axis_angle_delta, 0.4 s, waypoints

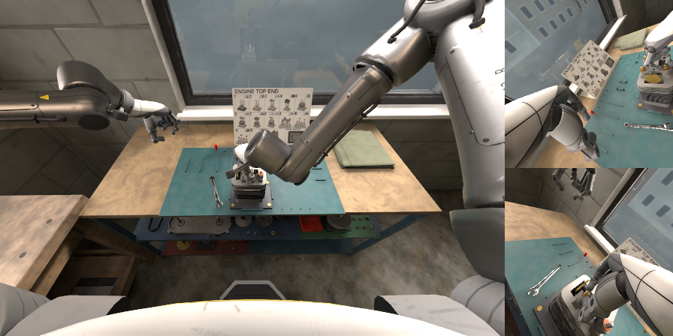R 494 32 210, 3 1 -100, 91 41 3, 4, tips 17 35 122, 19 64 123, 7 46 77, -11 43 69. L 580 287 296, 0 0 -100, -81 58 0, 13, tips 16 -30 123, 18 -72 124, 7 -47 80, -11 -44 71. Base. Head 0 50. Camera 132 2 668, 64 0 -77, 0 -100 0

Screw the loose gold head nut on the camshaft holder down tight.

right position: 0.1 -0.1 0.0; rotation: 0.10 0.10 -0.99 5.1; gripper: 0.0; thumb: 0.0 0.9 -0.2; index: 0.1 -0.8 -0.3; middle: 0.0 0.0 -0.3; ring: 0.0 0.0 -0.3
left position: 0.0 0.0 0.0; gripper: 1.3; thumb: 0.0 0.0 0.0; index: 0.0 0.0 0.0; middle: 0.0 0.0 0.0; ring: 0.0 0.0 0.0
base: 0.0 0.0 0.0
